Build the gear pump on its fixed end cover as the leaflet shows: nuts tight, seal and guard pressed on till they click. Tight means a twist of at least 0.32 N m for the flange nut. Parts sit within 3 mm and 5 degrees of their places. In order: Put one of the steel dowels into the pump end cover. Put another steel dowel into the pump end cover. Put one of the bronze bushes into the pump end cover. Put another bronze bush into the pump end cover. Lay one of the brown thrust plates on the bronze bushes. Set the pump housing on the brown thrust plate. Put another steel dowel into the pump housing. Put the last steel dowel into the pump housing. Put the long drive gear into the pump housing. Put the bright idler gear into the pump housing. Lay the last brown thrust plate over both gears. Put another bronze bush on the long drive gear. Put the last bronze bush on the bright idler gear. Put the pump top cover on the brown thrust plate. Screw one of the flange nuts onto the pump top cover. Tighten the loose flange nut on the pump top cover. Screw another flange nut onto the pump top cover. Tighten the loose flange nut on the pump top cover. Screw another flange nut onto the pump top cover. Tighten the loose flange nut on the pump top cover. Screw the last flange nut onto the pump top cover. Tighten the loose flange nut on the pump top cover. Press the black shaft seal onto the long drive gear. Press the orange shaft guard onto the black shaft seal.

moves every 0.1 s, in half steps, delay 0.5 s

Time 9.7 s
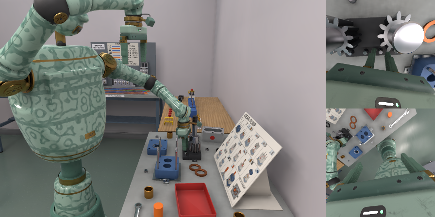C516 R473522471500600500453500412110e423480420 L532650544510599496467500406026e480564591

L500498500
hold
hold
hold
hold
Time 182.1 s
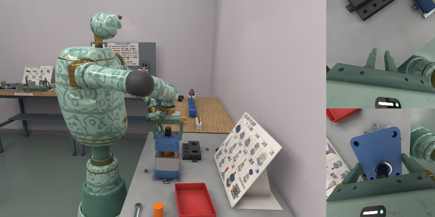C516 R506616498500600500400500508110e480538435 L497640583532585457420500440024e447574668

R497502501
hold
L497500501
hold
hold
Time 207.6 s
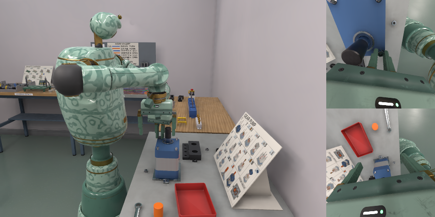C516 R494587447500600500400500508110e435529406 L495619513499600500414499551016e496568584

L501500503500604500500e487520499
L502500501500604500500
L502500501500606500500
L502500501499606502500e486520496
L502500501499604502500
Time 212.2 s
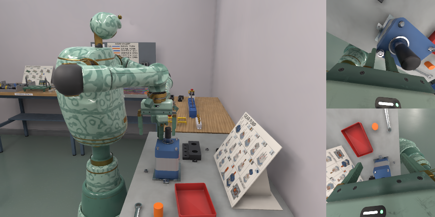C516 R494587448500600500400500508110e435529406 L496619513498600499540500408026e500555585

hold
hold
hold
L498500499500546500500
L498500499500590500500
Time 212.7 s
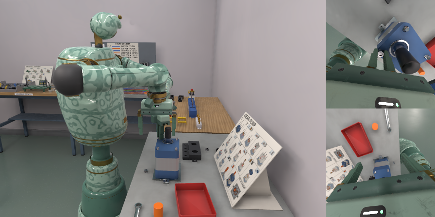C516 R494587448500600500400500508110e435529406 L496619513498600499543500410016e500554585

L497500501500604500500
L497500501499604502500e492526503
L497500501499606502500
L497500503500606500500
L498500504500604500500
L498500504499604502500e491524501
L498500504499606502500
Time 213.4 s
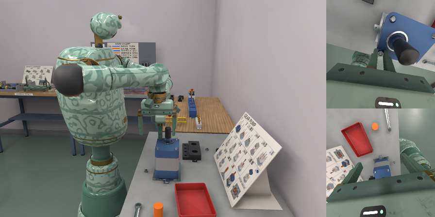C516 R494587447500600500400500508110e435528406 L496619513498600500481499402016e499559585

L498500504500606500500
L500500504502604501500e492522499
L500500504502604501500
L500500504500606500500
L500500504500606500500
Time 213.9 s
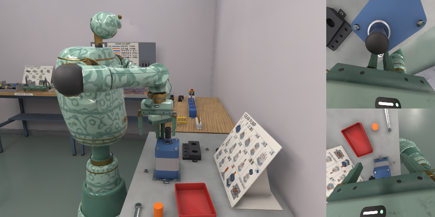C516 R494587447500600500400500508110e435528406 L496619513498600500407498464016e497564585

L502500505500604500500e488520502
L502500505500604500500
L503500503500606500500
L503500503500606500500e490520498
L504500502500604500500
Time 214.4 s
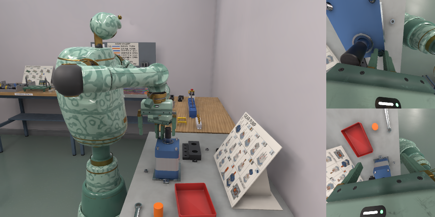C516 R494587447500600500400500508110e435529406 L495619513499600500420499560016e495569584

L502500501500604500500
L502500501500606500500e486520498
L502500501499606502500
L503500499499604502500
L501500498498604499500e486520496
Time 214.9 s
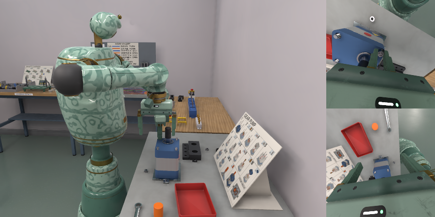C516 R494587448500600500400500508110e435529406 L495619513500600500507500600016e492575584

L501500498498606499500
L499500497497598501510
L499500497499560502500e489512495
L499500497500520500500
hold
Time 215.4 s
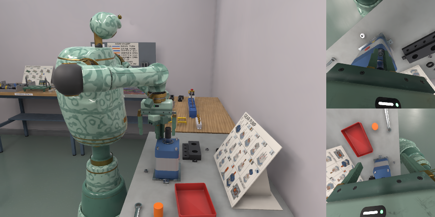C516 R494587448500600500400500508110e435529406 L496619513499600499588501547016e489579583

hold
hold
L499498502500456500500
L499498502500410500500
L502500501500396500500e511486505
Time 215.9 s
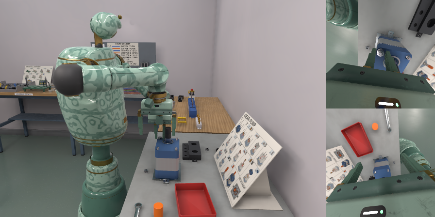C516 R494587447500600500400500508110e435529406 L496620513499600499600501492026e487582582

L502500501500396500500
L499500502501394498500
L499498502501394498500e512484503
L499498502500396500500
L499498502500396500500
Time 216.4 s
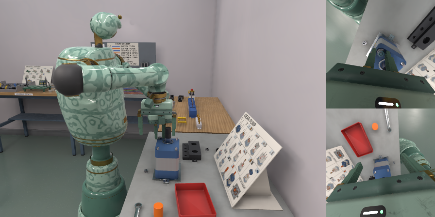C516 R494587448500600500400500508110e435528406 L496619513499600499590501544026e489579583

L500500500500394500500e509484499
L500500500500394500500
L497498501500396500500
L497498501501396498500
L500498500500394500500e509484499
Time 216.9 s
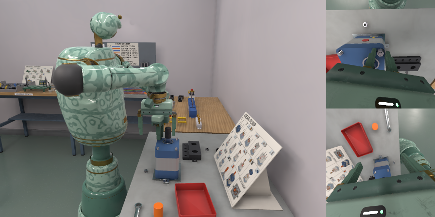C516 R494587448500600500400500508110e435529406 L496619513500600500511500599026e492574584

L500500500500394500500
L499500502502396501500
L497498501500396500500
L500498500500394500500e506484501
L500498500500394500500
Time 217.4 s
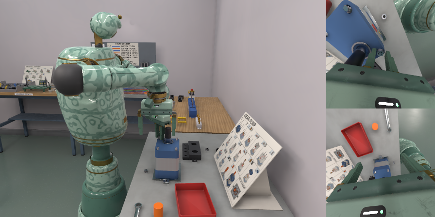C516 R494587448500600500400500508110e435528406 L496619513499600500422499562026e495569585

L500500500500396500500
L500500500500396500500
L500498500500394500500e506484501
L498498499500394500500
L500500500500396500500
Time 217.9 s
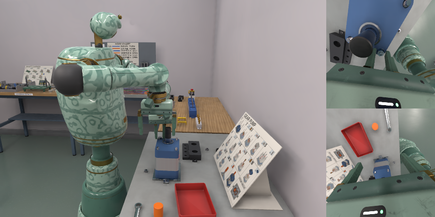C516 R494587448500600500400500508110e435528406 L496619513498600500406499467026e497564585

L500498500500396500500
L500498500501396498500e506482502
L500498500501402498500
L500500500500440500500
L499500502500480500500
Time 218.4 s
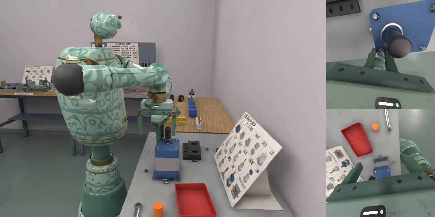C516 R494587448500600500400500508110e435528406 L496620513497600500477499403026e499559585

L499500502
L499500502500500500474
hold
hold
hold
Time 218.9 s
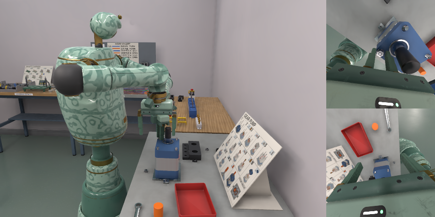C516 R494587448500600500400500508110e435528406 L496619513498600499543500410026e500555584

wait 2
L500500500500544500500
L500500500499586502500
L500500500499598502500
L497500501500600500500e493526501
L497500501500602500500
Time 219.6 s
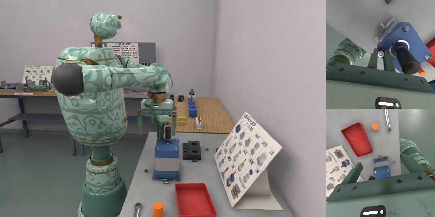C516 R494587448500600500400500508110e435528406 L496619513498600499543500410016e500555584

L497500501499600502500
L499500502499600502500
L498500504500600500500
L498500504500600500500e491522501
L498500504499600502500
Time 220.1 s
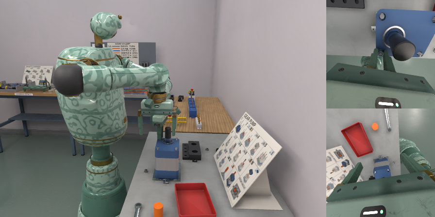C516 R494587447500600500400500508110e435529406 L496620513498600500456499410016e499560585

L498500504499602502500
L498500504500602500500
L500500504500600500500e490520498
L500500504500600500500
L500500504500600500500
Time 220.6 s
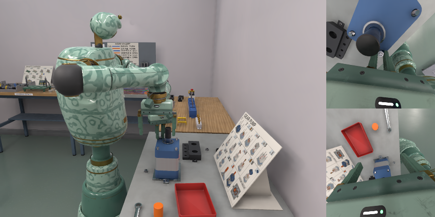C516 R494587447500600500400500508110e435528406 L496620513498600500401498484016e497565585

L501500503500600500500e490520498
L501500503500600500500
L501500503500600500500
L501500503500602500500e489520500
L502500501500602500500
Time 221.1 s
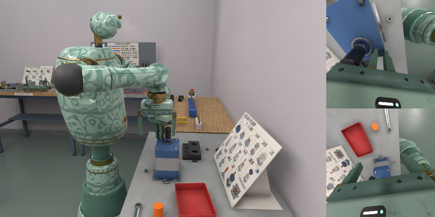C516 R494587447500600500400500508110e435528406 L495620513499600500431499572016e494570585

L502500501500600500500
L502500501500600500500e488518497
L500500500499600502500
L501500498499598502500
L501500498500592500500e487514494
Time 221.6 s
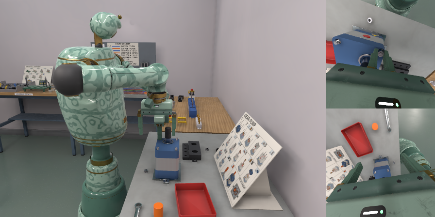C516 R494587448500600500400500508110e435529406 L496620513500600500521500598016e492575584

L501500498498582499500
L499500497498566499500
L499500497500554500500
L499500497499544502500
L498500499499536502500e493510497
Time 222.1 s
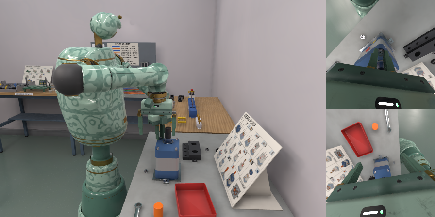C516 R494587448500600500400500508110e435528406 L496620513499600499591501542016e489579583

L498498499500522500500
hold
hold
L500500500498502499510
L499500502498502499508
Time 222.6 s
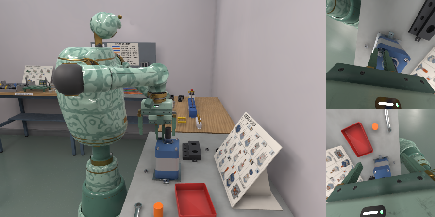C516 R494587448500600500400500508110e435528406 L496620513499600499600501497018e487581583

L499498502500502500500
hold
L498490499
L498474499
L499450502
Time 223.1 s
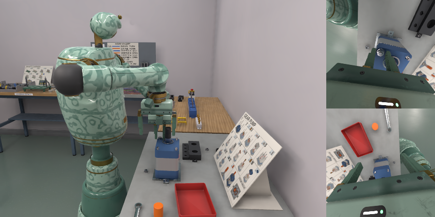C516 R494587448500600500400500508110e435529406 L496620513499600498600501494026e487582583

L501426503
L506418516
L515428535
L524446556
L533462575
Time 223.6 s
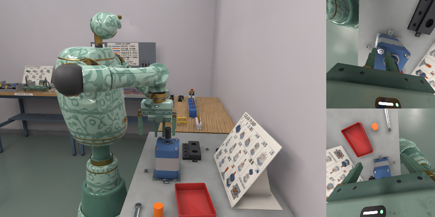C516 R494587448500600500400500508110e435529406 L496614513499600499600501493026e490577583

L538472588
L539476591e514470589
L537478590e507472586
L538478588e500480581
L538478588e495482578
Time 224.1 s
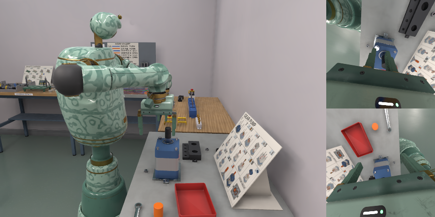C516 R494587448500600500400500508110e435529406 L501597524500600498600500493026e499563594

L538478588e490484574
L532480577e487488560
L522486555503500499500e491492542
L513492532
L505496513
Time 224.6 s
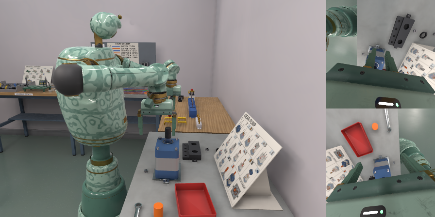C516 R494587448500600500400500508110e435529406 L511591549500600498600500493026e500557617

hold
hold
hold
B501501494
B504502482
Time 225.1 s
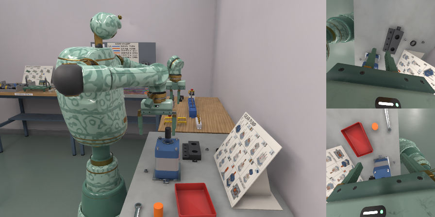C516 R494587448500600500400500508110e435529406 L517587561500600499600500493026e498555627

B507502469
B509503457
B511503446
B513504438
B515505432
B516505427
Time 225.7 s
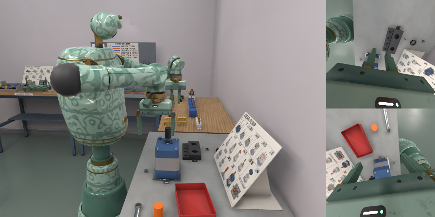C516 R491587445500600500401500512110e430529406 L518587558500600499599500489026e504555623

B516504426
B516504427
B515504430
B514504436
B512504444
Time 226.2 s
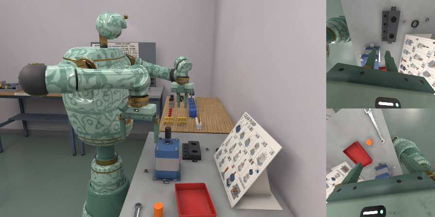C516 R474587431500600500406500534110e404529407 L526587535500600500594500467026e529555600

B510504454
B507503466
B504501478
hold
hold
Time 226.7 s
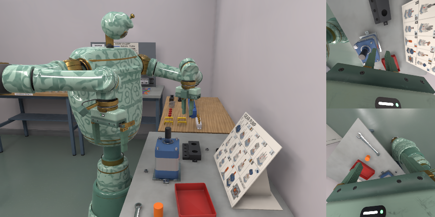C516 R451587420500600500418500557110e378529415 L529587507500600500582500443026e547555570

hold
hold
hold
hold
L512502512500486500505
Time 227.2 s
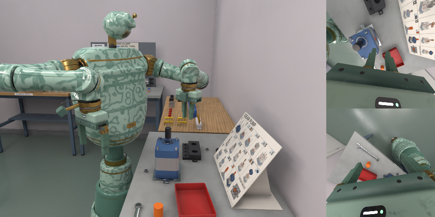C516 R443587418500600500424500565110e371529418 L528587497500600500577500436026e551555561

L530506526500468500500
L550510541500448500500
L567514553500430500500
L574516560500420500500
L575516563500418500500
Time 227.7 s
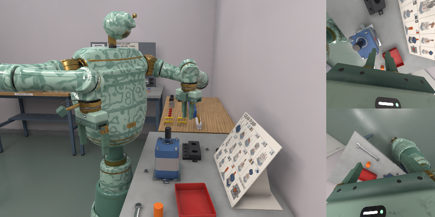C516 R443587418500600500424500565110e371529418 L528587497500600500578500437026e551555563

L575516563500420500500
L574516560500420500500e498498566
L574516560501420498500e495498561
L576516561501420498500
L576516561500420500500
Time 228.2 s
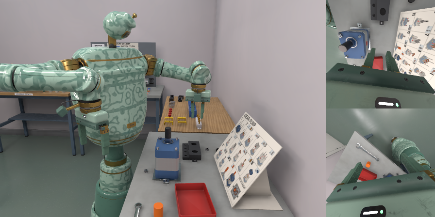C516 R443587418500600500424500565110e371529418 L544591510500600500600500492031e555553582

L576516561500418500500
L573516562501418498500
L573516562501420498500
L574520560501420498500
L574526560501422498500
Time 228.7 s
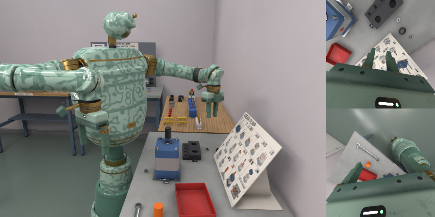C516 R443587418500600500424500565110e371529418 L565596527500600500576500565031e553552598

L570538556501426498500
L561552550499432497500
L548566540499446497500
L538576529501462498500
L523584517500478500500
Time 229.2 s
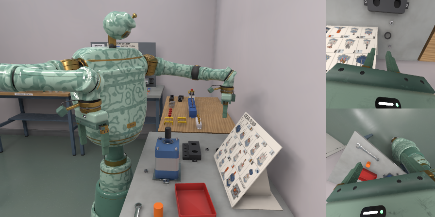C516 R443587418500600500424500565110e371529418 L586601544499600500508500600031e551550607

L509588508501488498500
L501588503
L498582499499500497500
L499564497
L497544497
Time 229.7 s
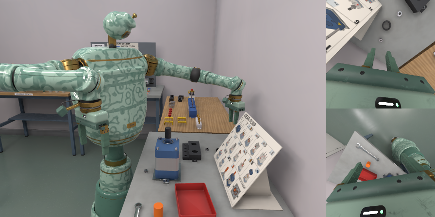C516 R443587418500600500424500565110e371529418 L600618555499600500457499590031e550556605

L497522497
L499506497
hold
hold
hold
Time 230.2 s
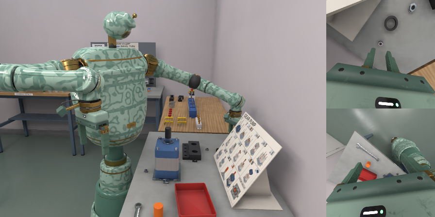C516 R443587418500600500424500565110e371529418 L602639556500600500453500588031e549565601

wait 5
L499498497
hold
L500500500
hold
hold
L499508502
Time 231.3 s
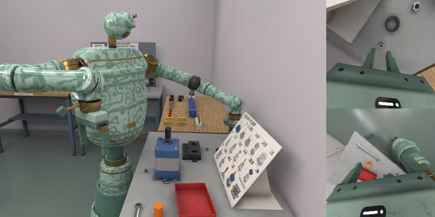C516 R443587418500600500424500565110e371529418 L601641556500600500453500588031e549565601

L499516502
L499520502499500502500
L499518502
L499510502
L500502500
L500500500
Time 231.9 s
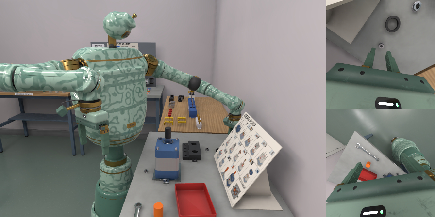C516 R443587418500600500424500565110e371529418 L601643556500600500453500589031e549566600

hold
hold
hold
hold
L499506502
L499516502501498498500
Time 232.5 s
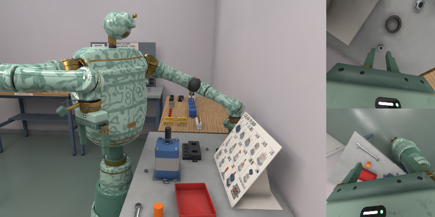C516 R443587418500600500424500565110e371529418 L601646556499600500453500588031e548567599

L501526503501494498500
L501534503500494500500
L499534502500496500500
L499528502
L500518500
L500512500
hold
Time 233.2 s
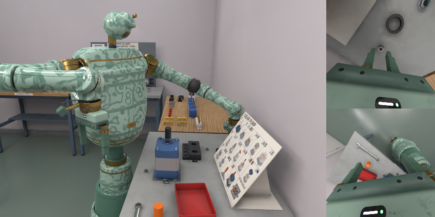C516 R443587418500600500424500565110e371529418 L602651557500600500451500587031e548570596

hold
hold
hold
L499500502500500500469
hold
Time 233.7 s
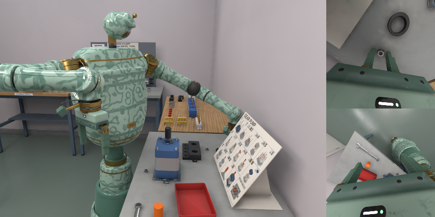C516 R443587418500600500424500565110e371529418 L602656557500600500450500587031e547572593

hold
hold
hold
hold
L500478500
L500454500
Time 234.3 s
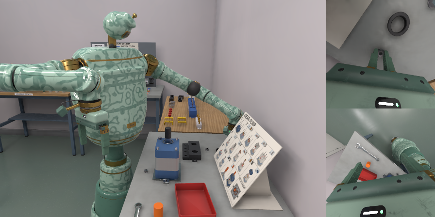C516 R443587418500600500424500565110e371529418 L602657557500600500450500587016e547572593

L500428500500498500500
L498404499
L498392499e513446536
L498388499
L493390495499494502500
L484394487499488502500
L466404472501476503500
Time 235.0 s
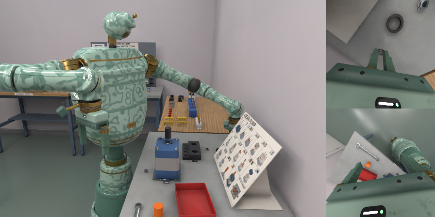C516 R443587418500600500424500565110e371529418 L602641557501600500449500586016e548566601

L451420457501464503500
L437446445500452500500
L425470435500444500500
L421486431499440502500
L419496430499440502500
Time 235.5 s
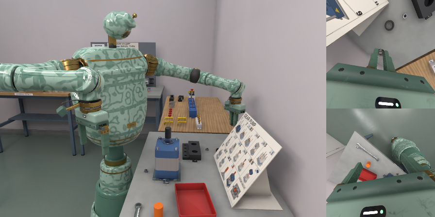C516 R443587418500600500424500565110e371529418 L598613554501600500441500581016e550553608

L417502430499440502500
L417504430499438502500
L419504430499438502500
L419504430500440500500
L418504432500440500500
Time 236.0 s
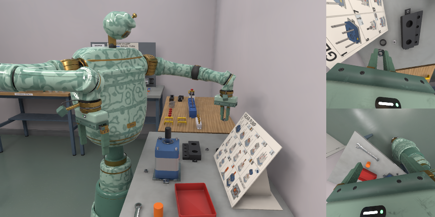C516 R443587418500600500424500565110e371529418 L578605537501600501409501541016e552550604

L420504433499440502500
L420504433497440501500
L418504432498438499500
L420504433498438499500
L421502431498440499500
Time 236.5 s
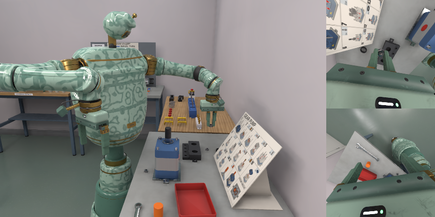C516 R443587418500600500424500565110e371529418 L555606518500600501401500484016e555549589

L421502431497440501500
L422504434497440501500
L428512439497446501500
L437520449497454501500
L458524467498468499500
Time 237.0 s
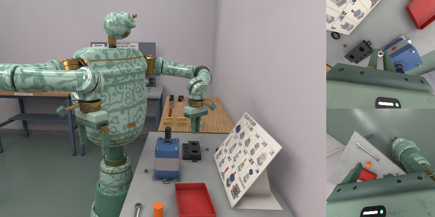C516 R443587418500600500424500565110e371529418 L533607499500600501426500432016e554547567

L479522482498482499500
L492512494
hold
hold
hold
